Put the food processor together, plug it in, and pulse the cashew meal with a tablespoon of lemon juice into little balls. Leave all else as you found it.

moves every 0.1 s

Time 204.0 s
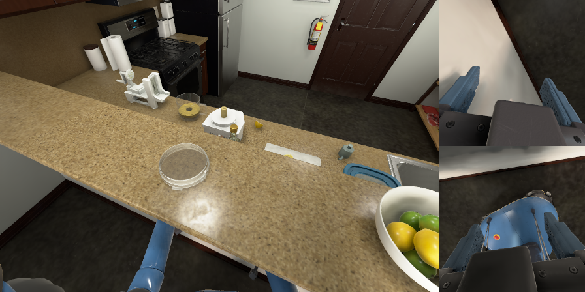C546 R541743304496599509593507464094e557654225 L450743336502599511413507452094e446655255 E502547

hold
E490497
E465488
E432477
E405467
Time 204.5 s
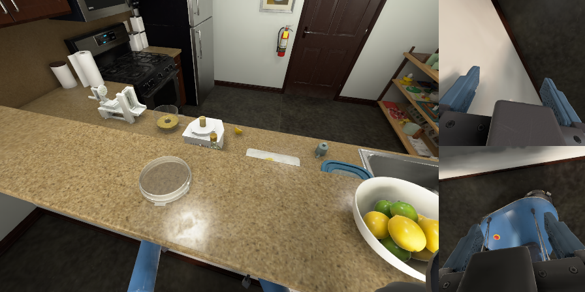C543 R528744309494599509598507481094e557656235 L432744325500599511423507437094e443657244 E492543

E395464
E404467
E432477
hold
hold
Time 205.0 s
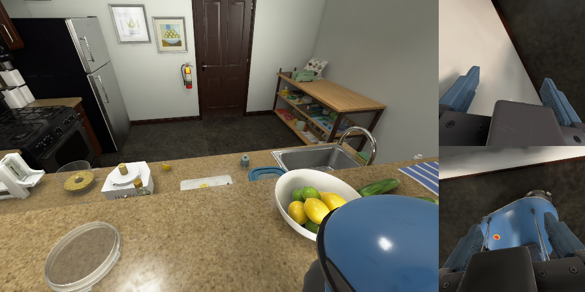C535 R494747313492599506597507522094e550658256 L400747289496599510454507411094e442659219 E468535

hold
hold
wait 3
B500501499
B499505498
B497511495
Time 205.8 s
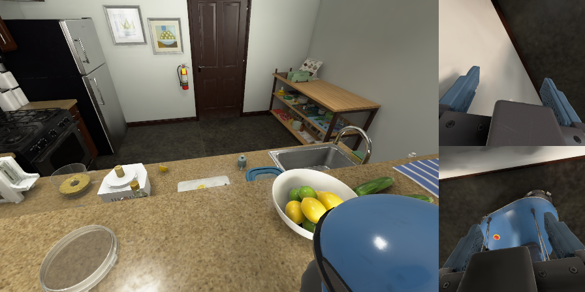C535 R493747312491599505597507522094e550658256 L399747287495599510455507411094e442659218 E468535

B495516493
B494521491
B494525488
B493530486
B491534484
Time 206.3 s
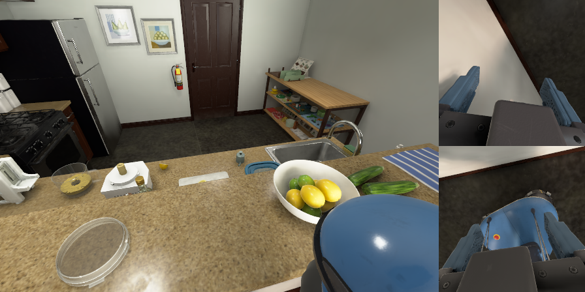C535 R493747312491599505597507522094e551658258 L399747288495599510455507411094e443660220 E468535

B490538482
B490540481
B489544480
B488547479
B488548478
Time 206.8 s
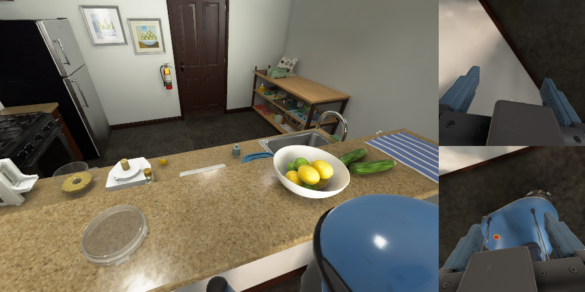C535 R493747312491599506597507522094e552658259 L399747288495599510455507411094e444660220 E468535

B488549477
B487551476
B487552476
B487551476
B487550477
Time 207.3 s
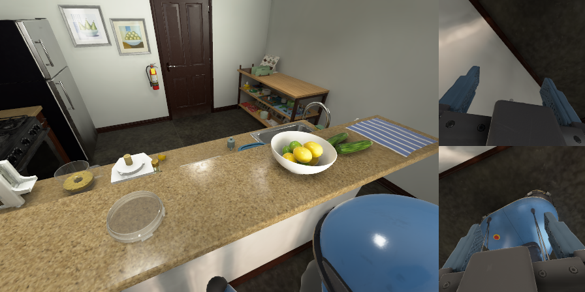C535 R493747313492599506597507522094e552659259 L399747288495599510455507411094e444660221 E468535

B488549477
B488548478
B488546479
B489542480
B491539482
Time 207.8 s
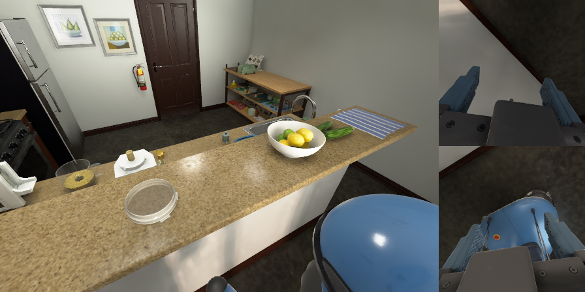C535 R494747313492599506597507522094e552659259 L400747288496599510455507411094e444660221 E468535

B491536483
B492532485
B493527487
B494523489
B495518492
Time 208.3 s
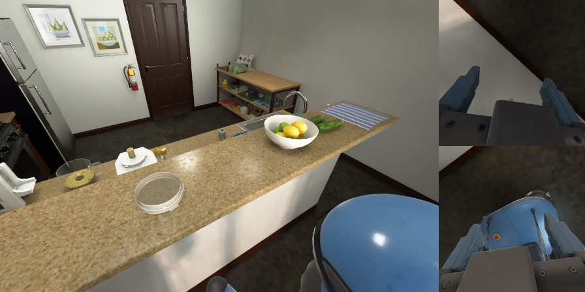C535 R494747313492599506597507522094e551659257 L400747288496599510455507411094e443660220 E468535

B496513494
B497508496
hold
hold
hold
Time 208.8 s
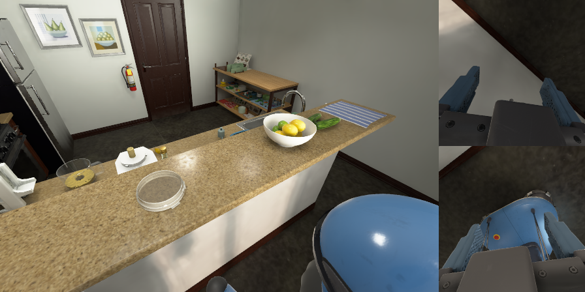C535 R493747313492599506597507522094e550658256 L399747288495599510455507411094e442660219 E468535

hold
hold
hold
R500497500 L500497500
R500491500e500491500 L500491500e500491500
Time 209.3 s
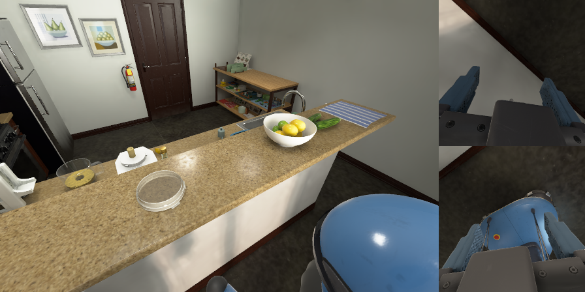C535 R493746313492599506597507522094e550659256 L400746288496599510455507411094e443660219 E468535

R500483500e500482500 L500483500e500482500
R500478500e500479500 L500478500e500479500
R500479500e500480499 L500478500e500480499
R500482499e500480500 L500482500e500480501
R500490500e499487501 L500490500e499486501
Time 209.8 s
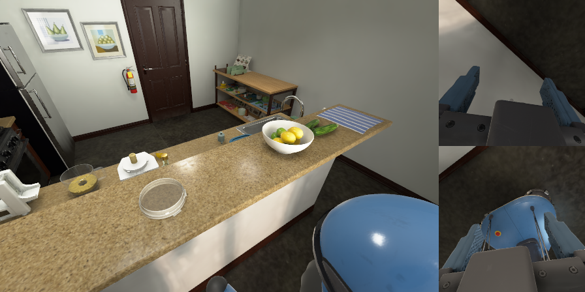C535 R493746313491599506597507522094e550659256 L399747288495599510455507411094e442660219 E468535

hold
hold
R500499500
hold
hold
B496500500
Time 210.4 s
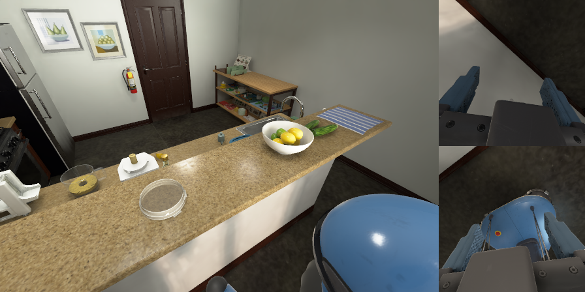C535 R493747313491599506597507522094e550658256 L399747288495599510455507411094e442660219 E468535

B485500500
B472500500
B460500499
B450500499
B443500500
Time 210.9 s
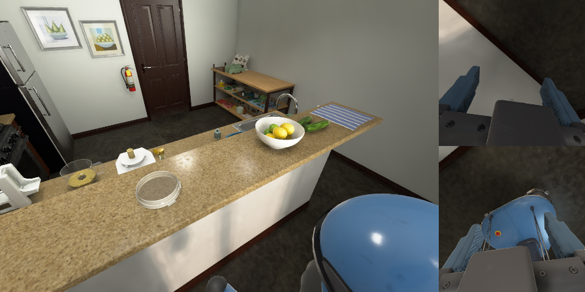C535 R494747312492600505597507522094e551658255 L400747287496599510455507411094e443659218 E468535

B441500500
L500500500 B443500499
B449500499
B458500500
B469500500
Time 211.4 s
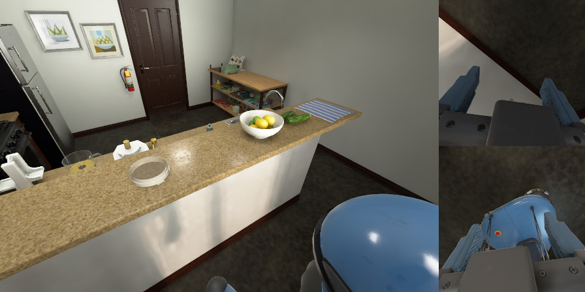C535 R493747313491599506597507522094e550659257 L399747288495599510455507411094e442660220 E468535

B482500500
hold
hold
hold
hold
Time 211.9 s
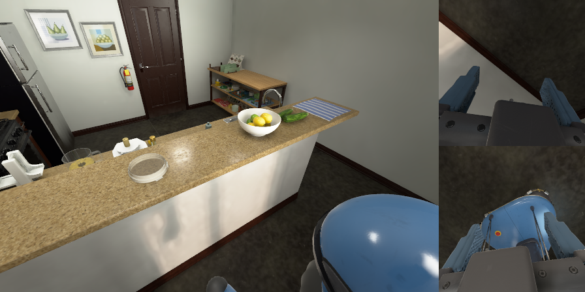C535 R494747312492599505597507522094e551658255 L400747287496599510455507411094e443659218 E468535

hold
hold
R500488504501500500476 L501492499501494500500
R497477513502499501500 L500486501502488499500
R495466520503499501500 L499482502503484498500
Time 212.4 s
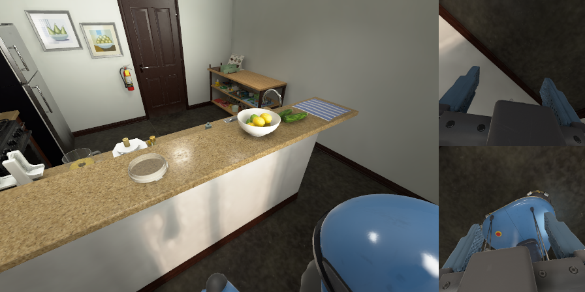C535 R492742316491599507597507523094e550658256 L399744288495599511463509407094e443660218 E468535

R495458524503499501500 L499480502503482498500
R494453526504499501500 L499478501503481498500
R495451526504499501500 L500478500503481498500
R495450526504499501500 L500478500503482498500
R494450526504499501500 L500478500504482498500
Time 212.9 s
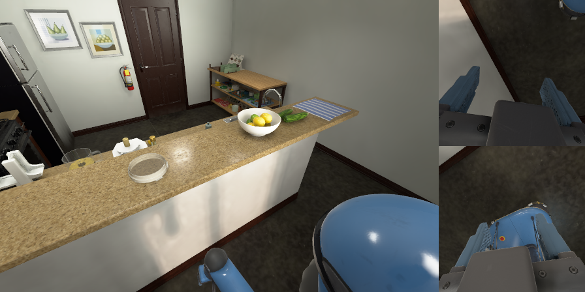C535 R490716329488598514596508526070e546659258 L399732288494599515498515401094e446660213 E468535

R493451526505499501500 L499478501504481498500
R493451526506499502490 L499479501503481498500
R492449526509498504500 L499479501503481498500
R491448524513497506500 L500478501503482498500
R490448521517496508500 L500478501504482498500
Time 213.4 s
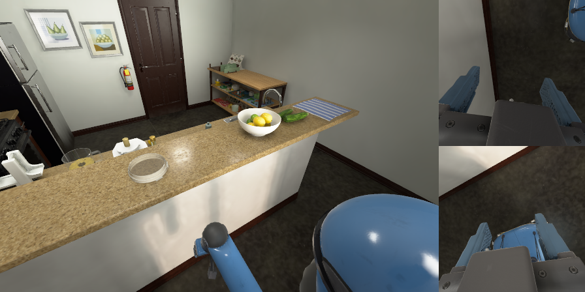C535 R486687343481594529595510531062e541660265 L399719289491598519535521409094e448660210 E468535

R489448519521495509500 L499478500504481497500
R488452515522495510500 L499478500504481497500
R487455512523495511500 L500478501504482497500
R488457511524495512500 L500478501504482497500
R489457510523495512500 L499478501504482497500
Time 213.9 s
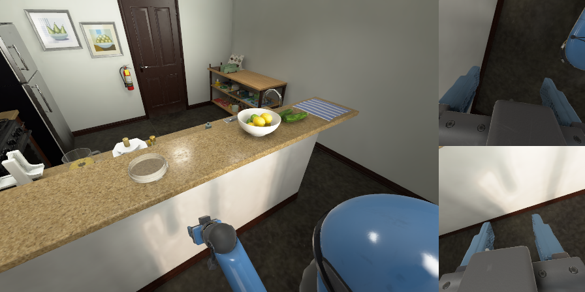C535 R480661352461569561589512544060e545659260 L398707289489596524566525429094e449660209 E468535

R488456510523495511500 L499478501504482497500
R486456511522494510494 L499478501505482496500
R481456516517493506500 L499478501505482496500
R477459521511493500500 L499479501505482496500
R473470525500493492500 L499479502505482496500
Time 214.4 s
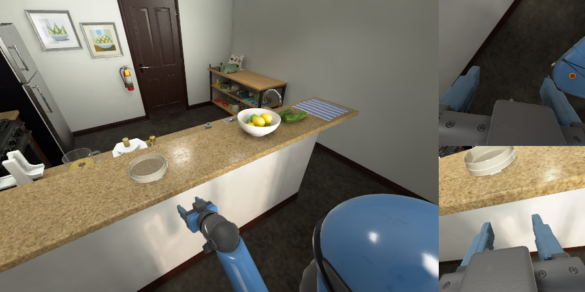C535 R470637360445540574581505558054e541660265 L398695290486595528588525459094e448660209 E468535

R472481527491494486500 L499479502505482496500
R474489527486495483500 L499479502505483496500
R476493525483496481500 L499478501506483496500
R475494525483496481500 L499478500506483495500
R474494525484496483500 L500478500506482495500
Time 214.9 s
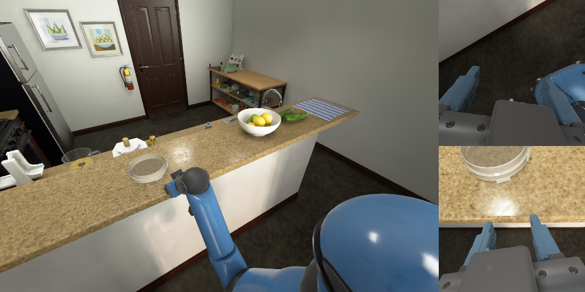C535 R456630374457572554575496566054e512649302 L398682290484593533598519494094e448660209 E468535

R475496526485497485500 L500478500506482496500
R475497527487497487500 L499478500506483496500
R474498528489496488500 L499478501506483496500
R474499528490497490500 L499478501506483495500
R477500524491497492500 L499478501506483495500
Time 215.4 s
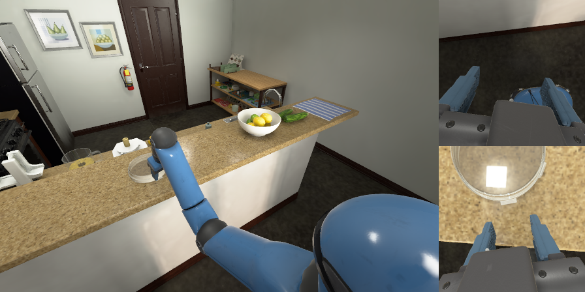C535 R441629390475592531570495571054e494626324 L397670290479590538595510530094e447660212 E468535

R482500518493498493500 L499479500506483496500
R490499510 L500481500505484497500
L500484500504487497500
R500500499 L501491500503493498500
hold
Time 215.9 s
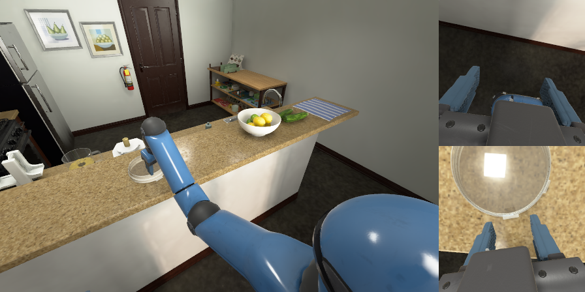C535 R436629395481595524568495573054e490616328 L397661291475588539584500554094e445660215 E468535

R500500500500499500500
hold
L499500500
hold
hold
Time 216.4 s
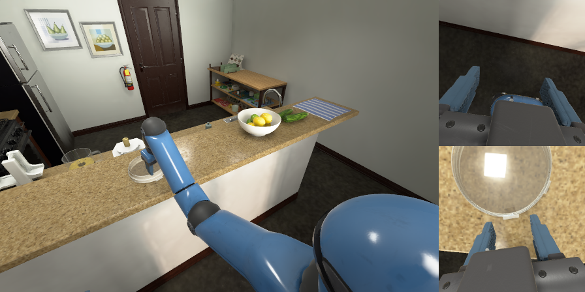C535 R436629395480595524567495574054e490616328 L397661291475588540584500554094e445660215 E468535

R503506497496501497497
R504514495491501493500
R504518495488501491500
R505521495487500490500
R504519496490500493500
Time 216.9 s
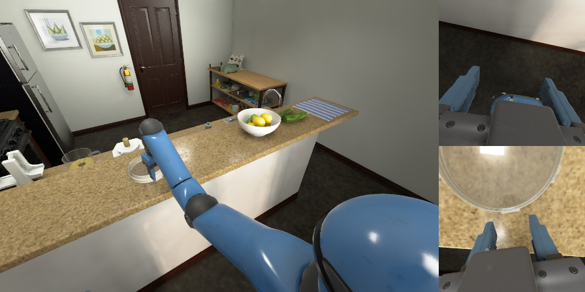C535 R438637393493599508568499573051e488610331 L397661291475588540584500554094e445660215 E468535

R502516498494500496500
R500514500498500498500
R497511502 L501499499
R495506504
R494501506
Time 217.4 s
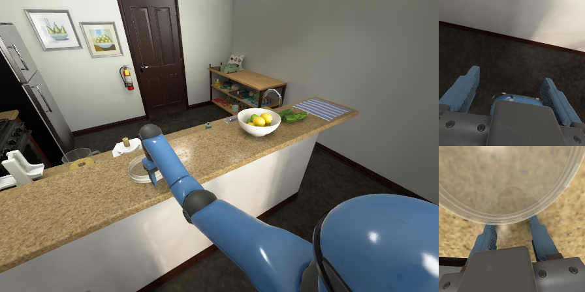C535 R437644394497600503568500573051e487607332 L397661291475588540584500554094e444660215 E468535

R496500504
hold
hold
R500499499500500500460
R500499499500500500460
R500500500500500500460
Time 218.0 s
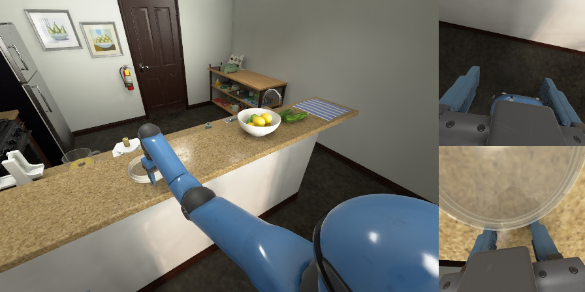C535 R436644395497600503568500573051e486605333 L397661291475588540584500554094e445660215 E468535

hold
R500500500500500500460
hold
hold
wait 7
R499499501
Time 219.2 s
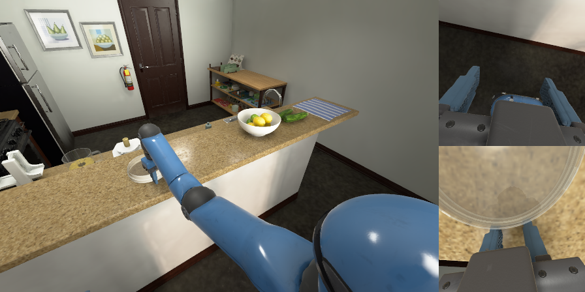C535 R436644395497600502568500573033e486605333 L397661291475588540584500554094e445660215 E468535

hold
hold
hold
hold
R502490498503500502500
R504481496507499505500
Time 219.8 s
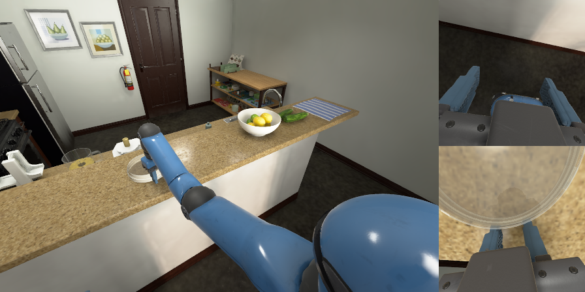C535 R436642395496600504568500573033e487606332 L397661291475588540584500554094e445660215 E468535

R506481494510494507500
R509485492510488506500
R510490490511484504500
R508493488513481503500
R507494485515481501500
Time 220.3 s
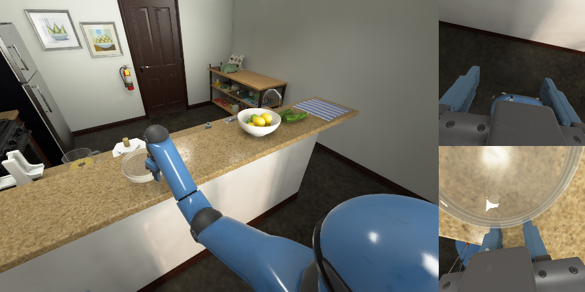C535 R440635390483596522549489587033e492623325 L397661291475588540584500554094e445660215 E468535

R506492481515482500500
R508493477515482498500
R510495473516482496500
R516502470516482495500
R522509468514483494500
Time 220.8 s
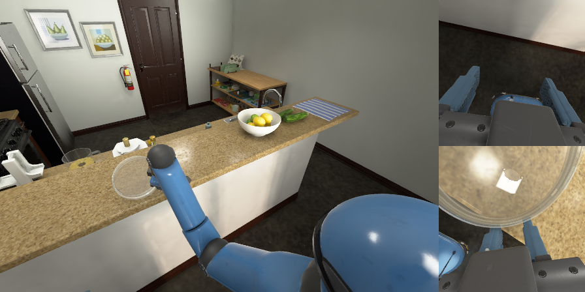C535 R446633376476587543514460590033e499639310 L397661291475588540584500554094e445660215 E468535

R526517470511485494500
R529523472507487494500
R531527474504488494500
R532528476501490494500
R532529476499491495500
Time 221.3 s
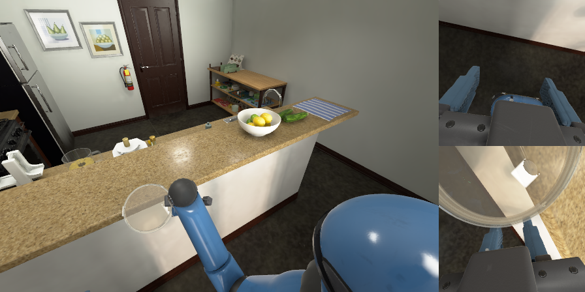C535 R461644362474584548488448585033e516653292 L397661291475588540584500554094e445660215 E468535

R531528475498492495500
R531527473497492495500
R531525471497492496500
R531524470496493497500
R530523471495494496500
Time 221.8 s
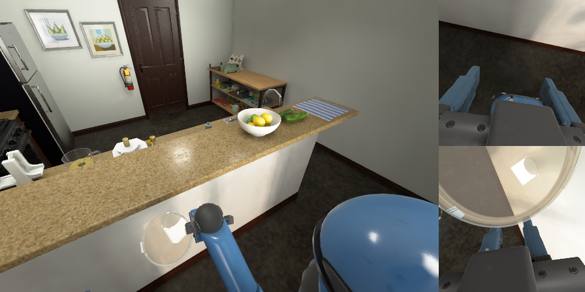C535 R480661345475589539468454583033e533660275 L397661291475588540584500554094e445660215 E468535

R526520475496494497500
R520515481497495498500
R510508490498498499500
R502502496
hold
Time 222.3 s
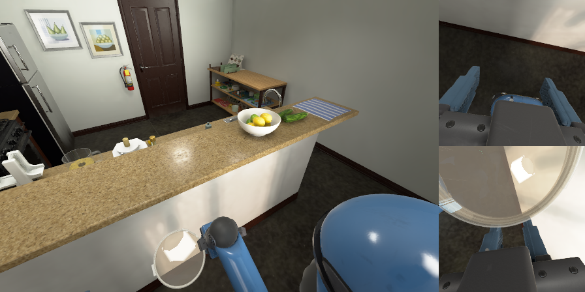C535 R488667337476591533461460583033e541660265 L397661291475588540584500554094e444660215 E468535

hold
E502500
E517501
E545502
E579504
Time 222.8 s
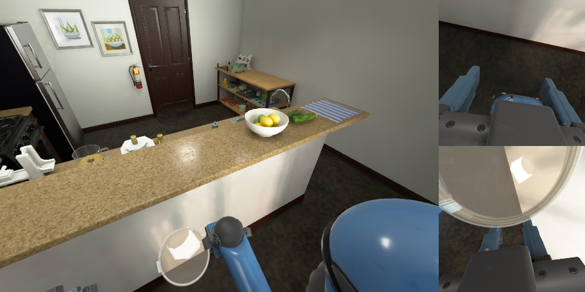C535 R493667337477591534464460584033e542660263 L399661295476588541586500550094e444660217 E470535

E609506
E629507
E635507
R500500500500500501500 E628507
E607506
